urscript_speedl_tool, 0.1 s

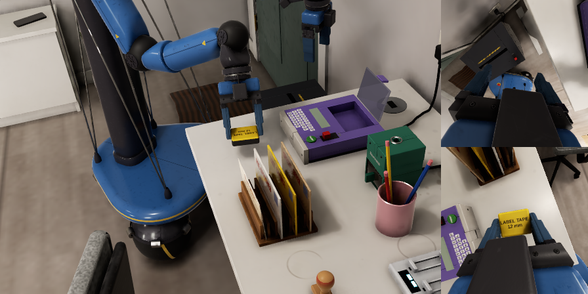R -25 774 1050, 4 85 -53, -100 0 -6, 64. L 189 744 1367, 0 100 0, -51 0 -86, 94. Camera 1577, -6 61 79, 99 10 0

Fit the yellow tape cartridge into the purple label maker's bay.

speedl(in_tool([-0.006, -0.073, -0.048, 0.40, 0.00, -0.64]), a=5) # right
rq_move(109) # right
speedl(in_tool([0.000, 0.000, 0.000, 0.00, 0.00, 0.00]), a=5) # left
rq_move(0) # left
